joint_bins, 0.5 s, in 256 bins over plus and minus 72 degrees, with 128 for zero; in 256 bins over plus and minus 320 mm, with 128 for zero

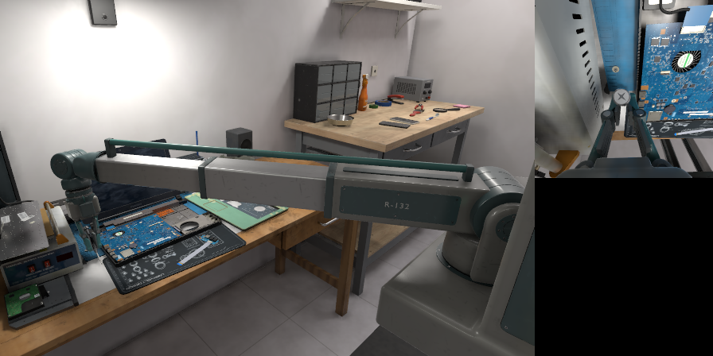R joints -32 89 260 260 6 -99 -147, 837 519 44, -20 0 -98, -1 -100 0, 10. Torso joints 543. Base. Camera -75 719 576, 67 -63 -38, -68 -73 1

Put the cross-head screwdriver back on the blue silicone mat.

127 127 126 126 124 135 128 23 128 128 128 128
